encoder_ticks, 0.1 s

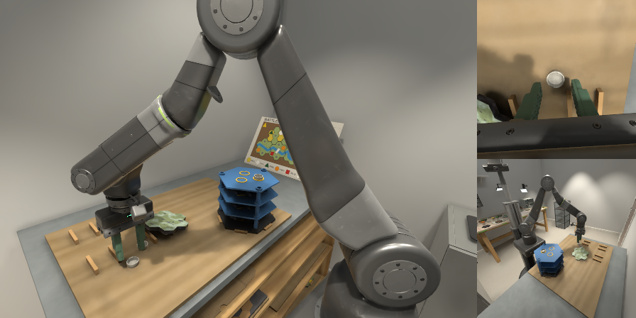R joints -40 43 84 0 53 33, 496 283 61, 0 0 -100, -12 99 0, 40. Torso joints 464. Base. Camera -3 402 458, 70 -64 -32, -66 -75 5
1591,2538,3003,2050,2652,2426,40,464,0,0,2048

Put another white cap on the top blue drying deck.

1592,2539,3004,2051,2648,2424,40,464,0,0,2048
